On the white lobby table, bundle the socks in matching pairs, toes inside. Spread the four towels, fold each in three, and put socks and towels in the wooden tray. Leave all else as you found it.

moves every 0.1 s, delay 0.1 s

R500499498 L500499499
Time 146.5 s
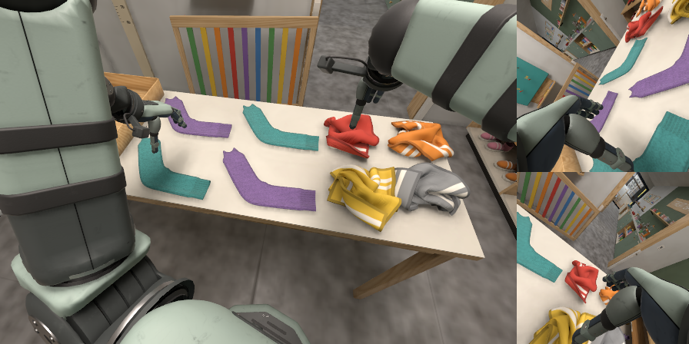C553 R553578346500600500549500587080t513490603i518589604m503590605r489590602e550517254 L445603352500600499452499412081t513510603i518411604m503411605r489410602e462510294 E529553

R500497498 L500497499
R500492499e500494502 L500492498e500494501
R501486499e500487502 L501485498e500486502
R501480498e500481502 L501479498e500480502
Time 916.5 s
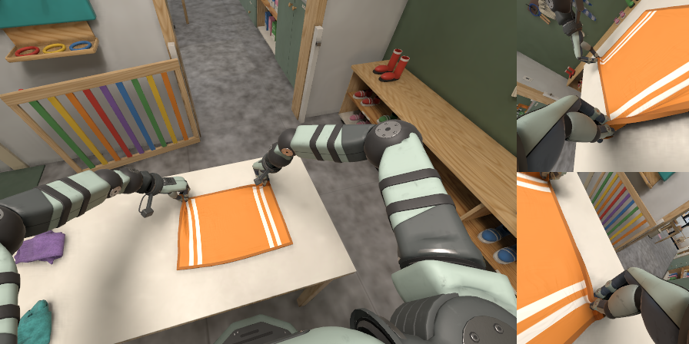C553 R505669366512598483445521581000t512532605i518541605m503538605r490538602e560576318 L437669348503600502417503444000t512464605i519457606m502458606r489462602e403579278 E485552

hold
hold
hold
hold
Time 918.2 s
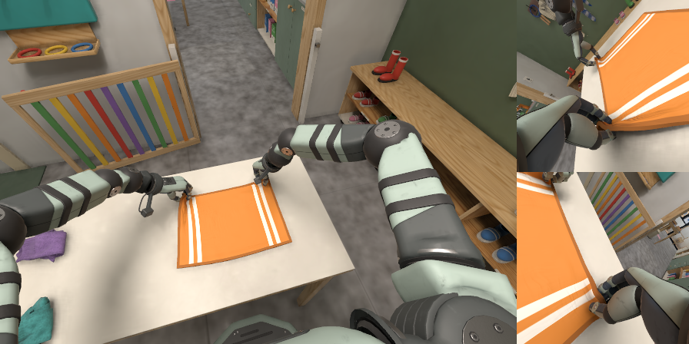C552 R505668367512598483445520581019t512524605i518554606m502557606r488557604e559576320 L437669349503600502417503444018t512475605i518445606m503444606r488442603e403579280 E485552

Rt500497500i500505500r501506499 Lt500505500i500488498
hold
Lt500499501i499498500m500500501
Rr500501500 Lt500499500i500505501m500502501
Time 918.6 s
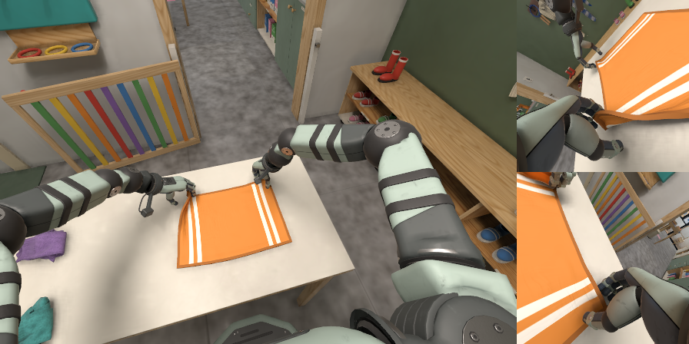C552 R505668367512598483445520581040t513513604i518566605m503565605r490565602e559576320 L437669349503600502417503444046t513488604i518428604m504432605r489435602e403579280 E485552

Li500506502
L499499498i500505501m500502500
R501499500
hold
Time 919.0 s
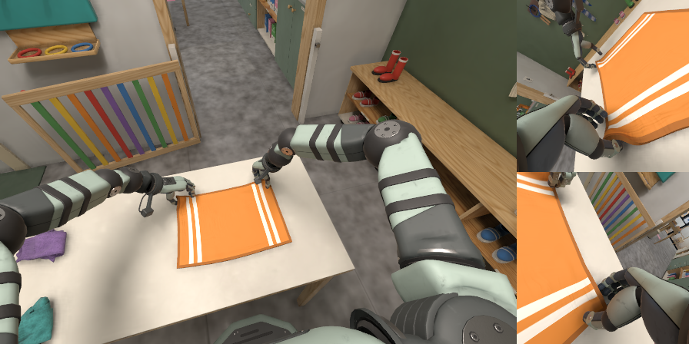C552 R505668367512598483445520581040t513513605i518565605m503566605r490566602e559576320 L437669349503600502417503444041t513487605i517433605m504434605r489434602e403579279 E485552

R501500500 L499499499i500501500
R501499500
R501499500 L498499499
R501499500
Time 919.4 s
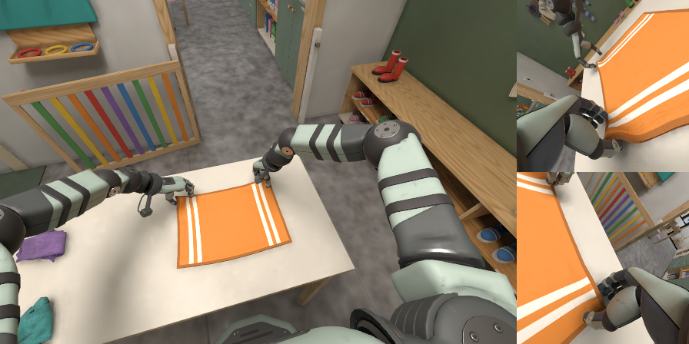C552 R505668368512598483445520581040t513513605i518565605m503566605r490566602e559576320 L436669349503600502417503444040t513487605i517435605m504434605r489434602e403579279 E485552

R501499500 L498498499
R501499500
R503497503 L496497500
R505496506 L492496499
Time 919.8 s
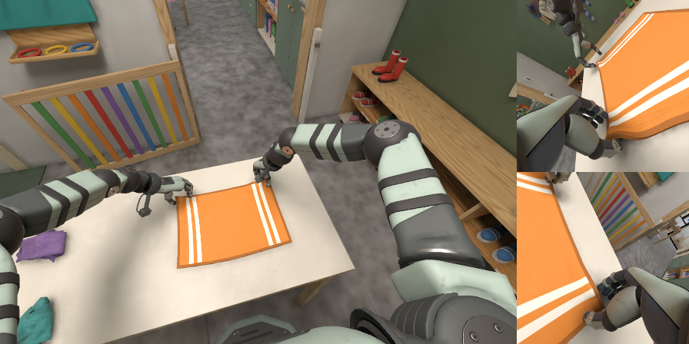C552 R505668368512598483445520581040t513513605i518565605m503566605r490566602e559576320 L435668349503600502417503444040t513487605i517435605m504434605r489434602e402579279 E485552

R506495509 L489495499
R506495509 L488495499
R505494508 L488495499
R505494508 L489495499
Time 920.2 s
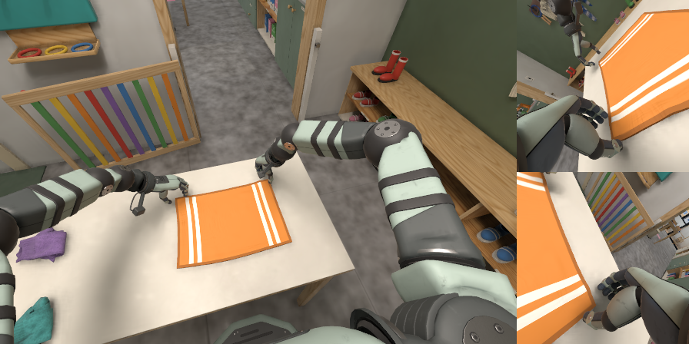C552 R508666372512598483445520581040t513513605i518565605m503566605r490566602e559576320 L431667349503600502417504444040t513487604i517435605m504434605r489434602e401578278 E485552

R506492505501496501500 L493491497500501500500
R506488500503490503500 L499486493501502499500
R506485497504486504500 L503483490501503499500
R507485496504485504500 L505482490501503499500
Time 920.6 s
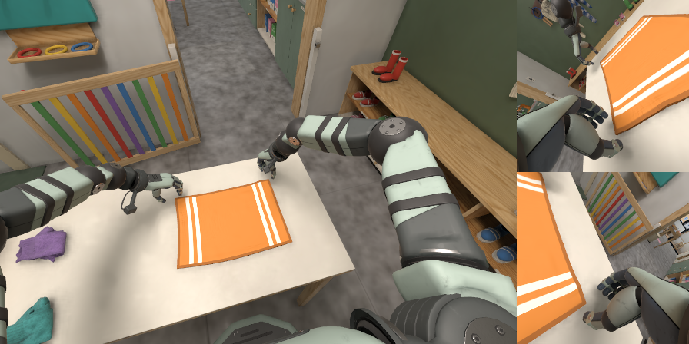C553 R510663374511598486439518577040t513513605i518565605m503566605r490566602e562574320 L428663348504600502417504445040t513487605i517435605m504434605r489434602e399576276 E485552

R506485496503485504500 L504481490500503499500
R506485497503485504500 L504482490500503499500
R505485497504485504500 L504483491501503499500
R506485496504486504500 L504483491501503499500
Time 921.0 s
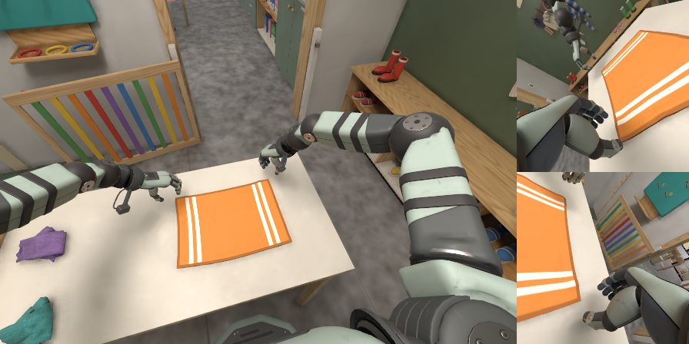C552 R512657374507599493422510562040t513513605i518565605m503566605r490566602e569570318 L430656345505600503414506449040t513487604i517435605m504434605r489434602e396570274 E485552

R505489497502490503500 L502487492
L501494495
R500499499500499500500
hold
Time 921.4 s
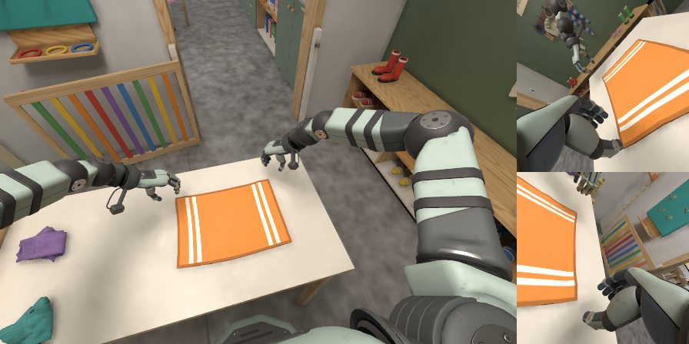C552 R513653373504600497414505551040t513513605i518565605m503566605r490566602e573569317 L431651343506600504413507451040t513487604i517435605m504434605r489434602e394566272 E485552

Rt500501500i500499500r500499500 Lm500501500r500501500
R492499488500497500500t500505500i500496500m500496501r500496500 L501500500500501500500t500496500i500504500m500504500r500505500
R482499473501492501500i500495500r500495500e501503500 L502502500500502500500t500495500i500505500m500505500
R475500463501490502500m500495500e501503500 L502504501500503500500
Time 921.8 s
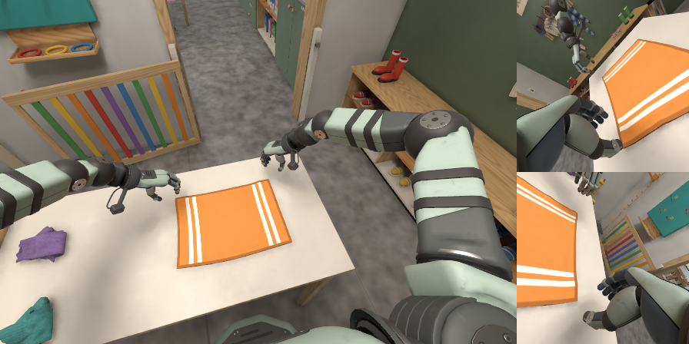C552 R512653371504600497413505549038t513514605i518564605m503565605r490565602e573568317 L431651343506600504413507451039t513486605i517435605m504435605r489436602e394566272 E485552

R474501461500489502500t500505499i500497499m500499499 L501504501500503501500t500495499
R474500462500489502500t500499500i500499500m500499500 L501504501500503501500t500501500
R474500462500489502500t500501500i500499500m500499500 L502504501500503500500t500499500i500501500m500501500
R473500462501489502500t500506499i500497500m500497500 L502504501500503500500t500501500i500499500m499500500r500499500
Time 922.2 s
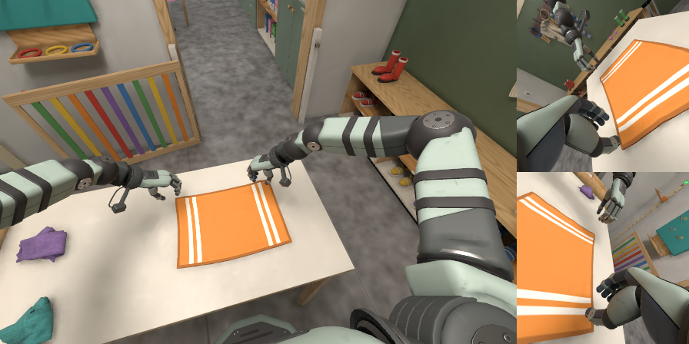C552 R501654356502600498406502535029t513519604i518560605m503561605r490561602e574568317 L431653344506600503411506455029t513481604i517440605m504439605r489439602e396568274 E485552

R473500462501489501500t500500501i500501500m500499500 L502504501500503500500t500499500i501500500r501500500
R474500461500489501500t500499500i500501500 L502504501500503500500
R474500461500489502500e487504504 L502504501500503501500i500501500
R474500463500489502500e487506504 L502504501500503501500m501500500
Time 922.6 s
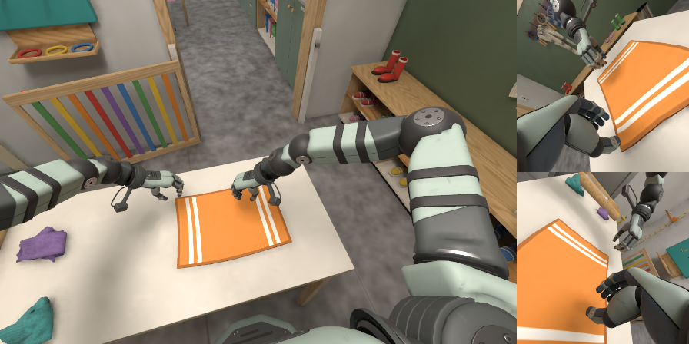C552 R489654341500600500402500519027t513520605i518560605m503560605r490561602e569567318 L432656345506600503409506459030t513481604i518439605m503439605r490439602e398570276 E485552

R474500462500488502500 L502504501500503500500
R474500462500489502500 L502504501500503500500r499500500
R474500462501489502500 L501504501500503501500
R475503469501491501500 L502505501500503501500
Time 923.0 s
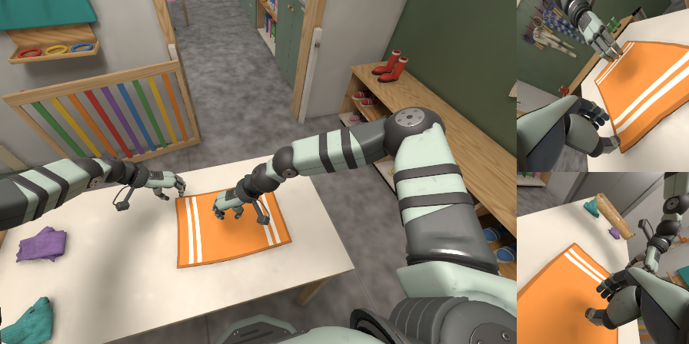C552 R478654325498600500400498503029t512519604i518560605m503560605r490561602e563569320 L433657345505600502407506463029t513481604i518440605m504439605r490439602e400571278 E485552

R476507477500493501500 L504506501500503500500
R477510484499494501500 L504507502500503500500
R477511485500495501500 L504507502500503500500
R478510485500495500500 L504507502500503500500
